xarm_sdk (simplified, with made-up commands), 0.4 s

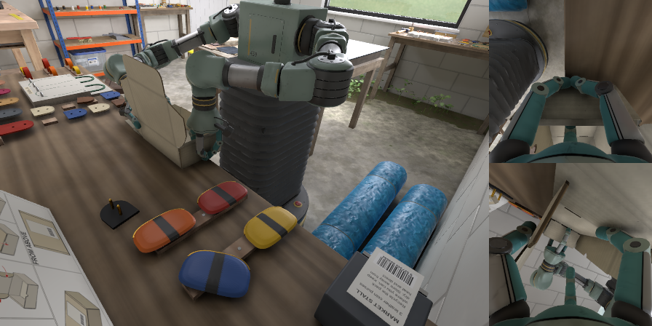R 527 -53 853, -4 89 -45, -100 -4 -1, 102, tips 0 -65 147, 44 26 146, -53 31 147. L 500 169 819, 0 0 -100, 85 52 0, 18, tips 0 8 146, 4 -5 146, -32 -19 146. Base. Camera 865 664 1242, -59 -55 -59, -71 70 6
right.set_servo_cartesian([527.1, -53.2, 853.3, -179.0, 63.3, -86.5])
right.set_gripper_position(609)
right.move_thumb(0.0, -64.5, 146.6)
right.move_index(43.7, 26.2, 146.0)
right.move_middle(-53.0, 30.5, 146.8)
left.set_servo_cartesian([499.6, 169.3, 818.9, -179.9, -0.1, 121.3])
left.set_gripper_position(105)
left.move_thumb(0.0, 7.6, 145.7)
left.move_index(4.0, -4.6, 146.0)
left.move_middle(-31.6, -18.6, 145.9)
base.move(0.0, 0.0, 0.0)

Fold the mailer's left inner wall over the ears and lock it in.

right.set_servo_cartesian([525.0, -48.3, 839.2, -176.0, 64.3, -83.6])
right.set_gripper_position(787)
right.move_thumb(0.0, -59.5, 147.6)
right.move_index(101.7, 31.2, 127.0)
right.move_middle(-53.4, 30.6, 146.8)
left.set_servo_cartesian([501.5, 171.0, 818.8, -179.9, -0.1, 121.3])
left.set_gripper_position(18)
left.move_thumb(0.0, 5.1, 144.9)
left.move_index(1.9, -2.7, 144.2)
left.move_middle(-30.3, -17.1, 145.6)
base.move(0.2, -0.1, 0.0)
